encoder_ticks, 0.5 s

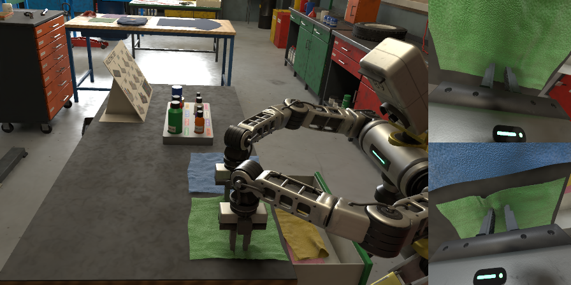R joints 102 -5 -100 45 -71 87 -41, 543 46 834, 0 9 -100, -100 0 0, 21. L joints 101 34 -96 71 98 -93 -53, 546 221 833, 0 0 -100, -100 -1 0, 21. Torso joints 222. Base. Camera 685 892 1474, -8 -89 -46, -100 6 6
3205,1992,912,2557,1242,3035,1577,21,3195,2440,959,2855,3163,987,1442,21,222,0,0,2048

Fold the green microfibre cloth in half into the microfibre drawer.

3203,1991,911,2555,1241,3034,1576,15,3192,2440,958,2855,3161,990,1441,15,222,0,0,2048
